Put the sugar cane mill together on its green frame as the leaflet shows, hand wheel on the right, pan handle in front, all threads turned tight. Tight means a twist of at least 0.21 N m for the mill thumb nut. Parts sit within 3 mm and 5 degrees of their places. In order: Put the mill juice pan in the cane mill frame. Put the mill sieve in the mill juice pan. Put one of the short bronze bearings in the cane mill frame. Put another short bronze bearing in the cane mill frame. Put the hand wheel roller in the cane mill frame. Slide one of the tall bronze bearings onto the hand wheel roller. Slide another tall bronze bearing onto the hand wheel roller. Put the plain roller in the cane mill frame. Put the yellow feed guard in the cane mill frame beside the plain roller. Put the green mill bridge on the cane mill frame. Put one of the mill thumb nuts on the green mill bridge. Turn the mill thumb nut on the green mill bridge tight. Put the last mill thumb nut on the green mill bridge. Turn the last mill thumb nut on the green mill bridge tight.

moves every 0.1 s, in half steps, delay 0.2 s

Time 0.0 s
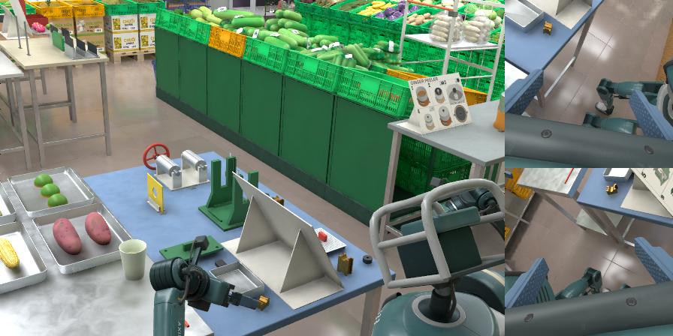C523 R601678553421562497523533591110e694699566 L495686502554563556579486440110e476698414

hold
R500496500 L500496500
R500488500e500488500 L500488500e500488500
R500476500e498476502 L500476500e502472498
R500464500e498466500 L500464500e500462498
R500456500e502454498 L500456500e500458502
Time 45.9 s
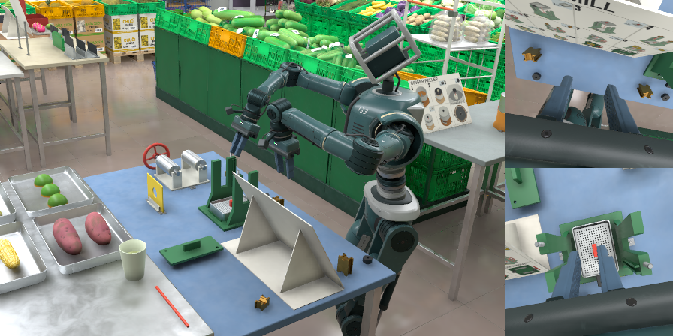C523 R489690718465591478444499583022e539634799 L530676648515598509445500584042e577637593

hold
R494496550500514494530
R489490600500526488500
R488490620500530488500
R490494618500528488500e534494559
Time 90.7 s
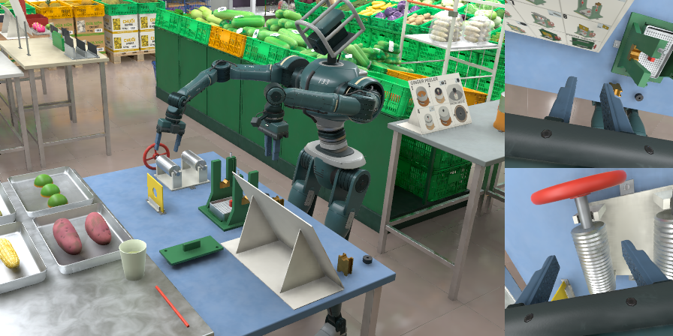C523 R415721795478597486580526553080e467649865 L520676681501600500445501583031e592634695

R492546490
R490544494
R492542494
R494526496
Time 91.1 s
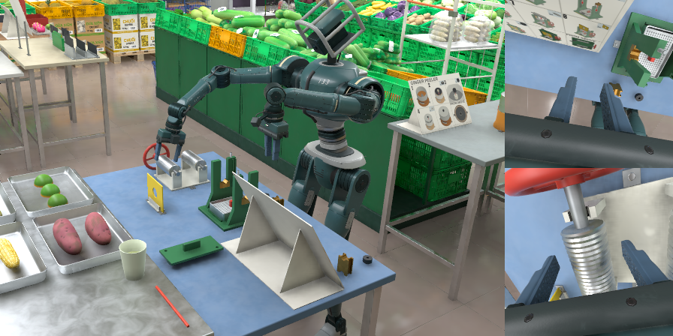C523 R414731792478597486580526553080e467654860 L520676681501600500445501583031e592634695

hold
hold
R500500500500500500460
R498500500500500500460
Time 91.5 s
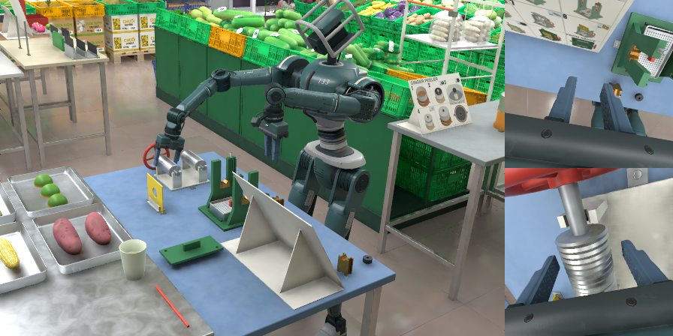C523 R413736791478597485580526553080e467658857 L520676681501600500445501583031e592634695

R500500500500500500460
R500500500500500500460
R500500500500500500460
R500500502500500500490
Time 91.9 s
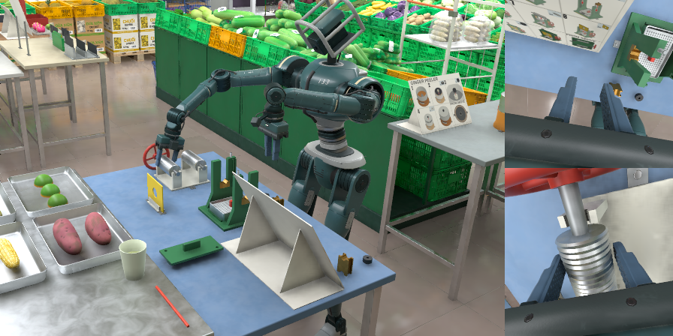C523 R413735791478596485580526553056e467658857 L520676681501600500445501583031e592634695

R500496502500500500490
R500478502500500500490
R500456500
R498434496
R500432496
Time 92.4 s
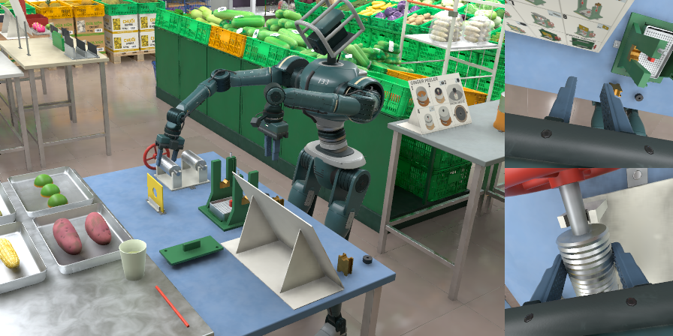C523 R413735792479597486581525554056e467657857 L520676681501600500445501583031e592634695

R504446498
hold
hold
hold
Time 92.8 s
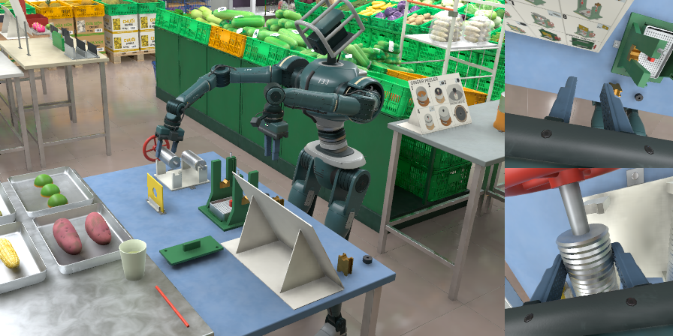C523 R413725792479597486580526553056e467652859 L520676681501600500445501583031e592634695

R517448483
R533408469
R539390461500500502500e502442494
R541396463
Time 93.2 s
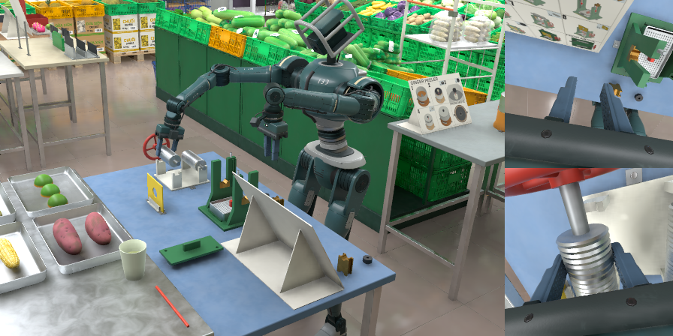C523 R414722791479597486581525553056e467651860 L519676681501600500445501583031e592634695

R539398463
R539400463
R543404459
R548414454500500502500
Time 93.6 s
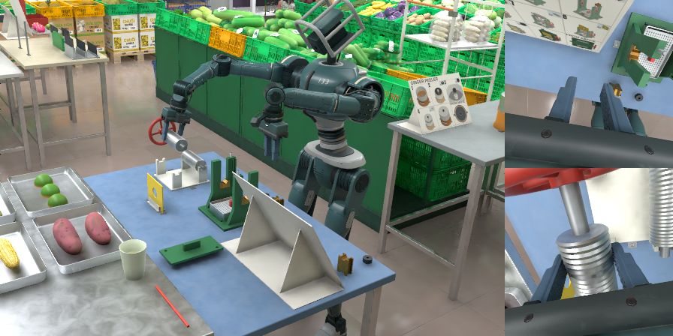C523 R422701783478597487581525554056e467640858 L520676681501600500445501583031e592634695

R554432450
R558446444
R566462438
R572474433
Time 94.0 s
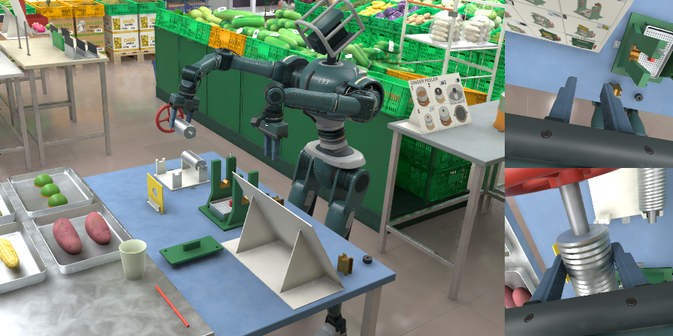C523 R433685773478597487581526553056e469632852 L520676681501600500445501583031e592634695

R574484429e516484441
R576486427500500502500e522482435
R576492427e524490433
R576496429e526496433
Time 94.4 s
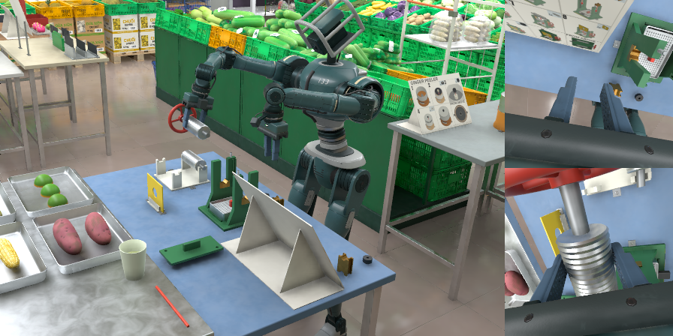C523 R448681759478597487581526553056e472629840 L520676681501600500445501583031e592634695

R574506431e528502433
R570516434e532504431
R568528438500500502500e534510435
R568536438e536520435
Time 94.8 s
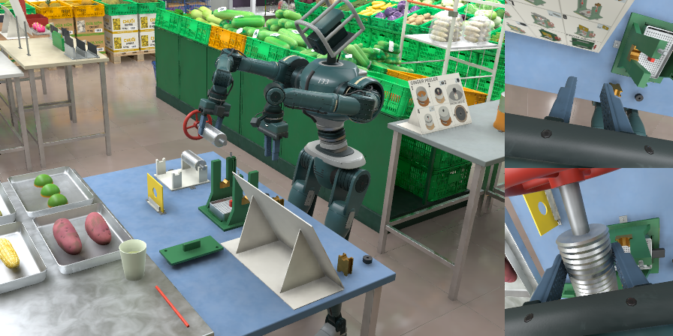C523 R465682743477597488581526553056e479628825 L520676681501600500445501583031e592634695

R566544440e538528435
R558542446e540526441
R537522469e527514463
R512498492e508502488
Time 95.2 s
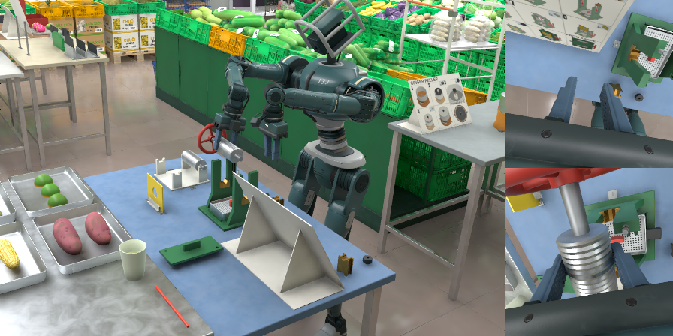C523 R479692729477597488581526553056e487633811 L520676681501600500445501583031e592634695

Re500496498
hold
R502490502
hold
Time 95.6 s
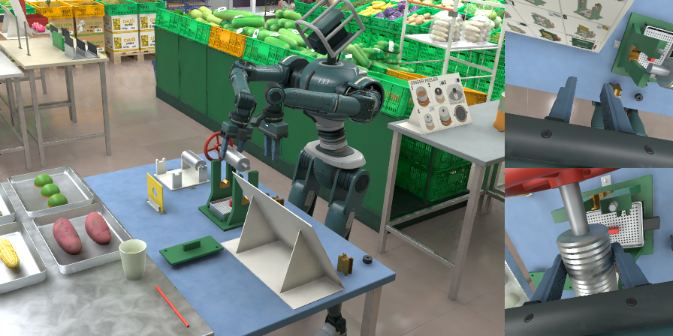C523 R484696725477597488581526553056e490636806 L520676681501600500445501584031e592634695

R502490502
R502494504502500500500
R502508506
R502528504500498502500
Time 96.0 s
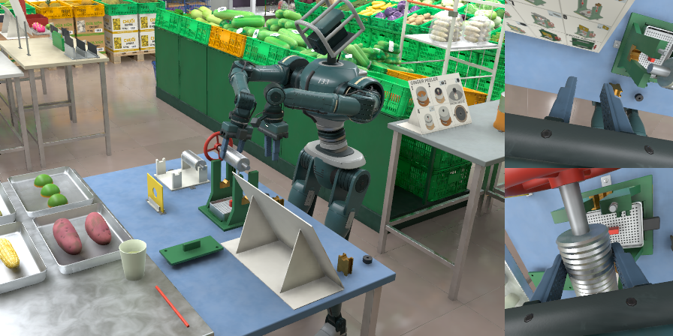C523 R484696725477597488581526553056e490636807 L520676681501600500445501583031e592634695

R502542502
R502544502
R502544502
R502542502
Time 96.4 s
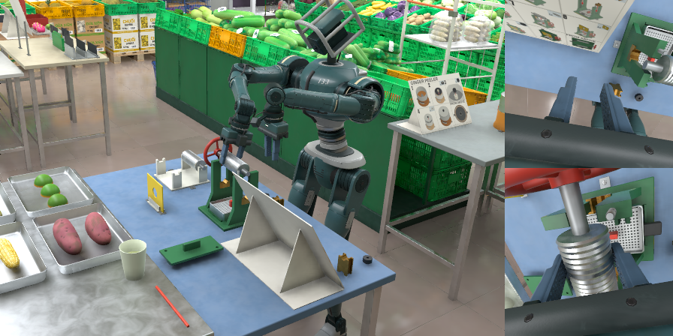C523 R484704726477597489580526554056e490639806 L520676681501600500445501583031e592634695

R504544502
R502542502
R502540502
R502534502
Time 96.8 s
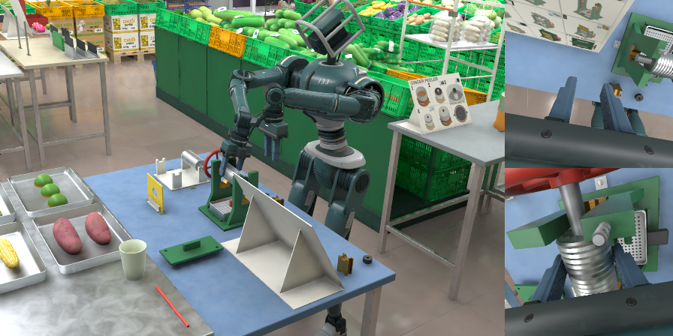C523 R484716726477597489580526554056e490646805 L520676681501600500445501583031e592634695

R502526504
R502516502
R500504502
hold
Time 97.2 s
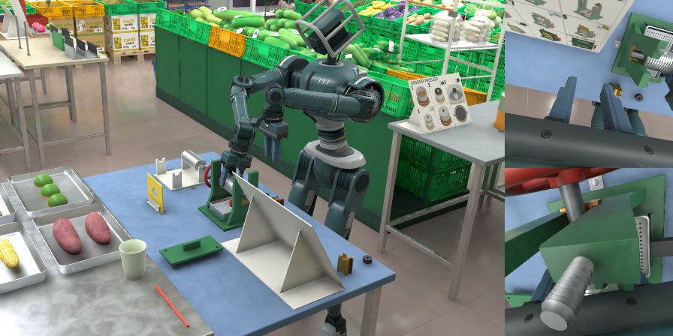C523 R484726726477597488580526554056e491652804 L520676681501600500445501583031e592634695

hold
hold
R500506502502500500512
hold
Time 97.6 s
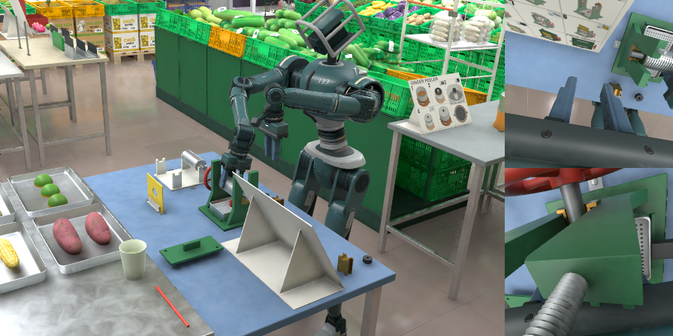C523 R484727726477597488580526554056e491652804 L520676681501600500445501583031e592634695

hold
hold
R502488500
R502468500
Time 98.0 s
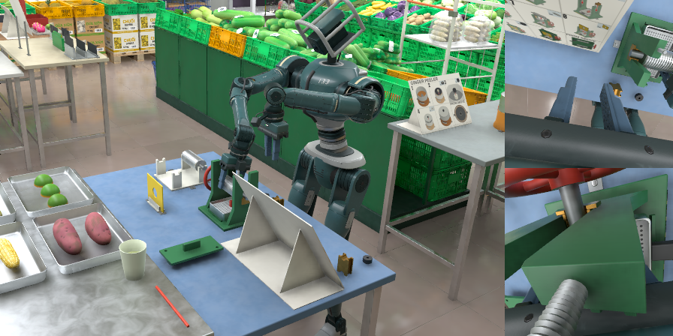C523 R484727726477597488580526554068e491653804 L520676681501600500445501583031e592634695

R500442500
R500422502
R500410500
R500406500
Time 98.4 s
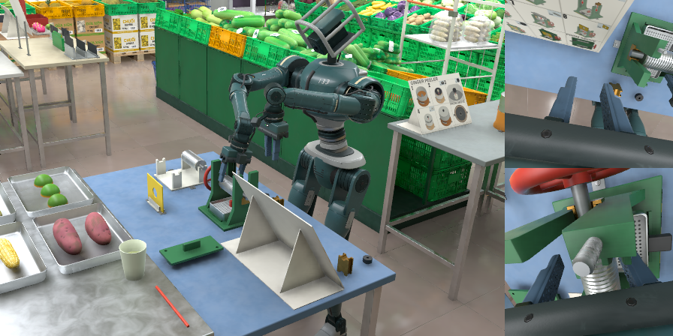C523 R484718726477597488580526554068e490649805 L520676681501600500445501583031e592634695

R502404500
R500404500e508446504
R500428500
R502468500
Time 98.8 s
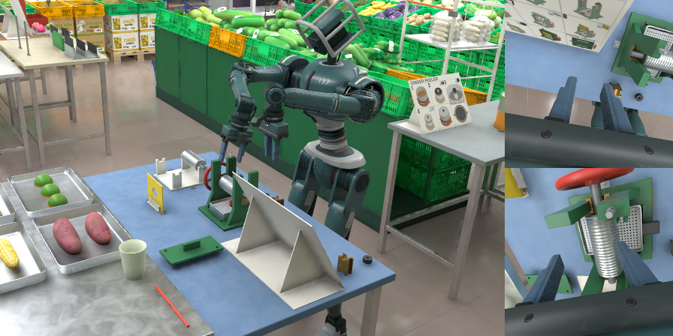C523 R484697726477597488580526554068e490638807 L520676681501600500445501583031e592634695

hold
hold
hold
R510510500504478498484
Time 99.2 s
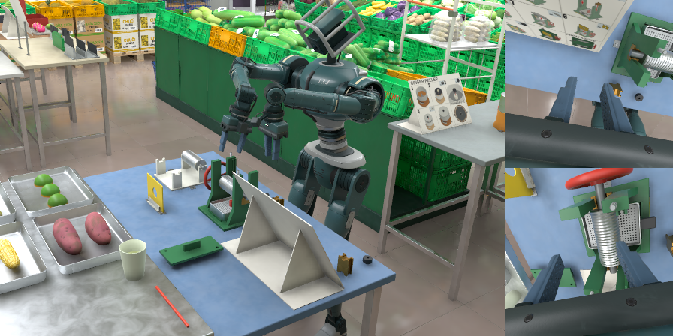C523 R484690726477597489580526554068e491632807 L520676681501600500445501583031e592634695

R522518501508456496500
R526522501510448494500
R526522501512446494500
R528522501512446496500
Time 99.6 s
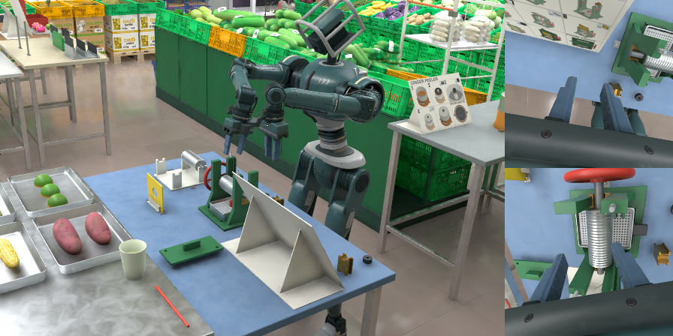C523 R487693726481597488567522571053e490634807 L520676681501600500445501583031e592634695

R528522501510448496500
R526522503510448496500
R524520503510448498500
R526520503508448500500
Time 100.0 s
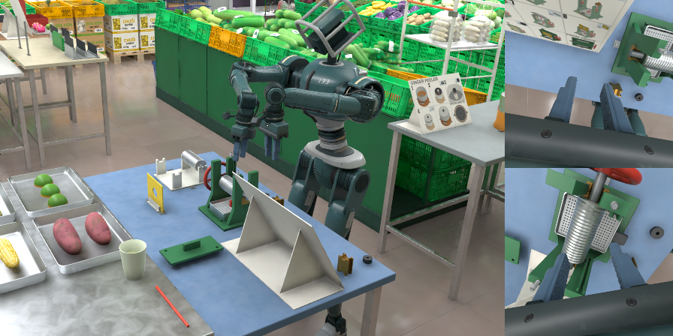C523 R493698727489599490533513593052e490637807 L520676681501600500445501583031e592634695

R526522501508448500500
R524522501506446502500
R524520501506446504500
R522520501504448506500
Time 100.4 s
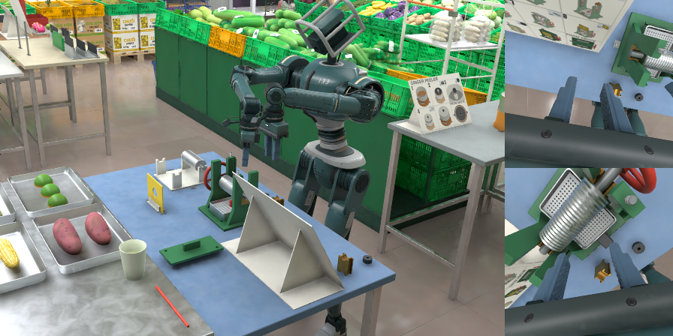C523 R499703727493600493493506600052e491640805 L520676681501600500445501583031e592634695

R522522501504448508500
R522522501502448510500
R522520499500448510500
R522520499500448510500
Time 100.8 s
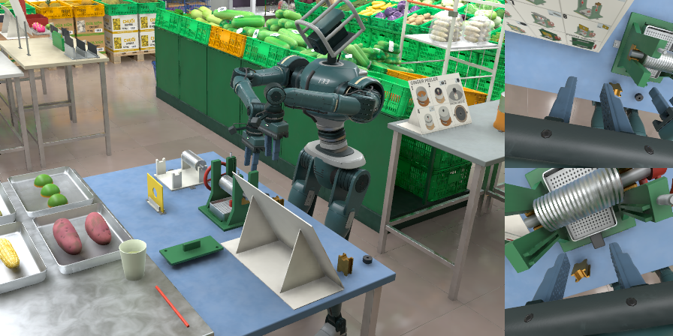C523 R504707728490599493454501589052e491642804 L520676681501600500445501583031e592634695

R524520499498448510500
R524520499496448510500
R522520497496448508500
R524520497494448506500
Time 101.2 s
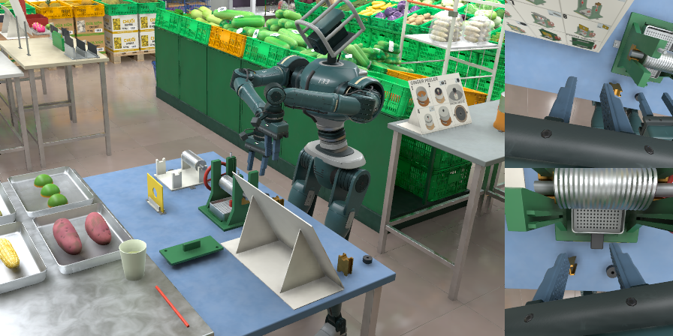C523 R509712728486598487423497563052e491643804 L520676681501600500445501583031e592634695

R526522497494448504500
R526522499494448502500
R526520499492448500500
R526520499492448498500
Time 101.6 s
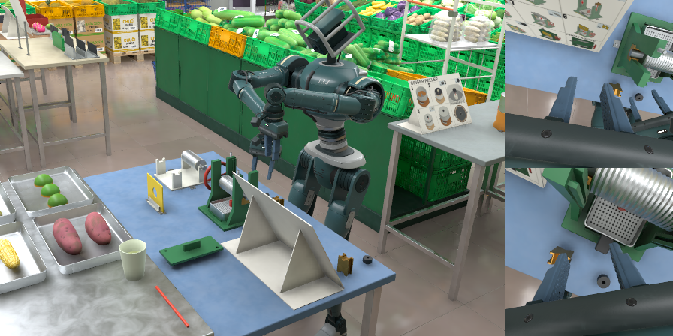C523 R515717727489597478404495527052e490645806 L520676681501600500445501583031e592634695

R528520497492448496500
R530520497490448494500
R528520499490448494500
R530520501490446494500
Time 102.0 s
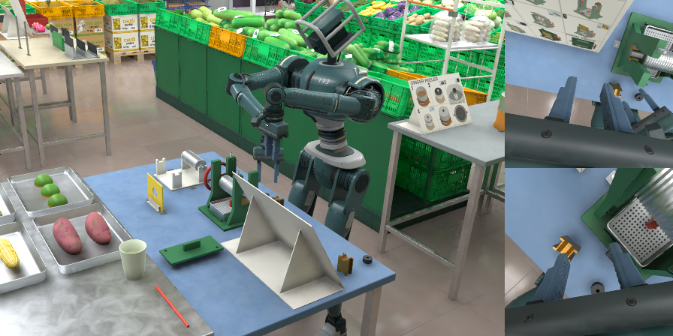C523 R521721727502595470401498488052e487650808 L520676681501600500445501583031e592634695

R530520501490446494500
R530522501490446492500
R526520501492450494500
R516512501494470496500
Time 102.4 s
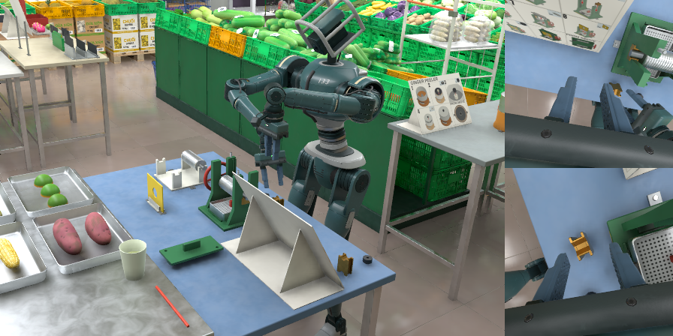C523 R528725728519592467414500449052e485656811 L520676681501600500445501583031e592634695

hold
hold
hold
R504526496
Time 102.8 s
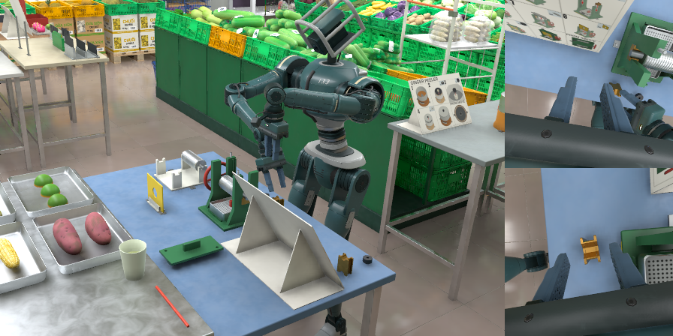C523 R531728728528590468425500434052e484661812 L520676681501600500445501583031e592634695

R508552494500502500500
R508554494500504500500
R506544494
R504538496
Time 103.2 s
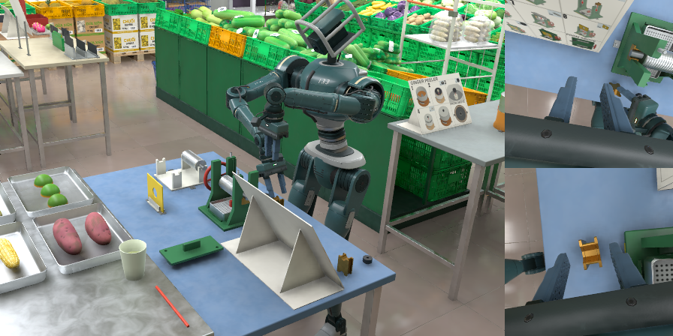C523 R532735727528590468424500435052e486665811 L520676681501600500445501583031e592634695

R502528496
R502514498
hold
hold
